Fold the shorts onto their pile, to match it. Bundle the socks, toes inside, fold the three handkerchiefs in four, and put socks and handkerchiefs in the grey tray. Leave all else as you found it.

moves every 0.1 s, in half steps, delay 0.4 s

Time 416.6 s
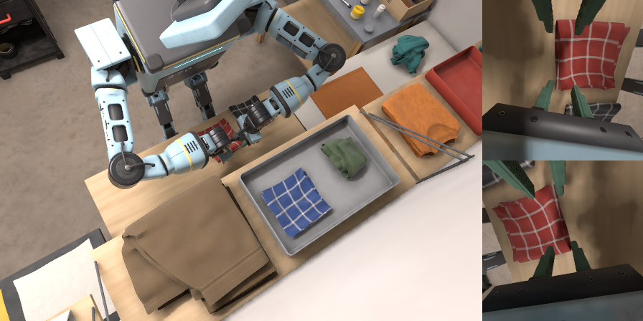C568 R516795366509598517558508419033e445724321 L536796381481598499456492589035e604718427

R498542499 L497542501
R500534500 L498532499
R500524500 L500524500
R499516502 L500518500
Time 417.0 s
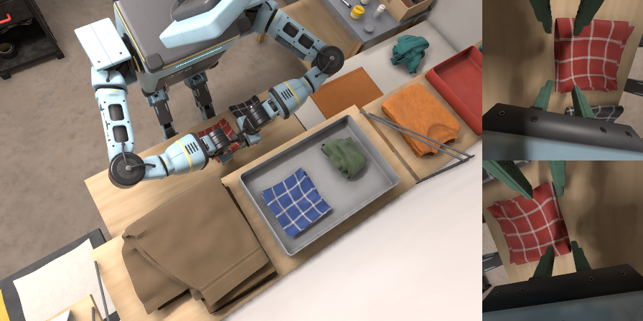C568 R516799366509598517558508419033e445726322 L535799381481598499456492589038e604721427

L500510500
R499506502502500501493 L499504502500500500491
R497506505503500502500 L497504505502500501500
R495506508505500503484 L495504508505500503482
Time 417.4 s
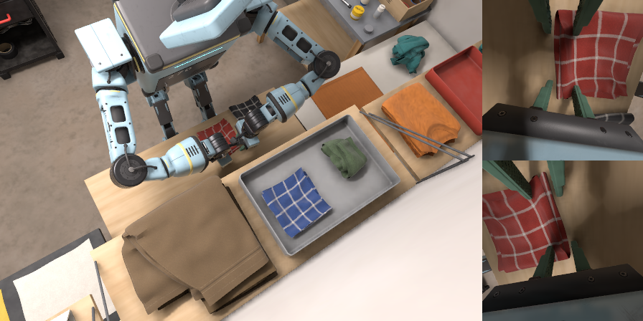C568 R516805366510598516558508419032e445730323 L535806381481598499456492589037e602726427

R491506513507500504500 L495504511507500504500
R491506513507500504491 L495504511505500503490
R488508514 L493506514
R490508512503500502494 L496506514502500501494
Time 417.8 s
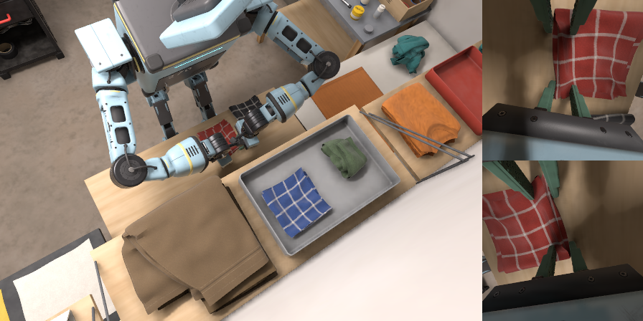C568 R516805365509598517558508419020e445730323 L535806382481598500456492589022e602727427

R491508511502500501494 L498506511502500501494
L499508509
R493510503501500503500
hold
